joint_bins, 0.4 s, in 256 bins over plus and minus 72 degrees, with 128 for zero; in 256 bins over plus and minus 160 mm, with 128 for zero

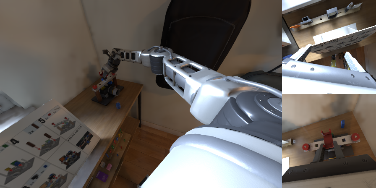R joints 87 27 -100 38 -68 43 -23, 728 -251 196, 58 28 -76, 44 -90 0, 29. L joints 137 64 -118 116 -73 89 48, 392 282 337, 15 0 -99, 0 -100 0, 110. Torso joints 416. Base. Head -40 41. Camera 104 -54 537, 58 -48 -66, -64 -76 0

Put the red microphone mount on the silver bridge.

126 126 129 124 129 128 125 58 128 128 128 128 128 128 128 255 128 128 128 128 128 128
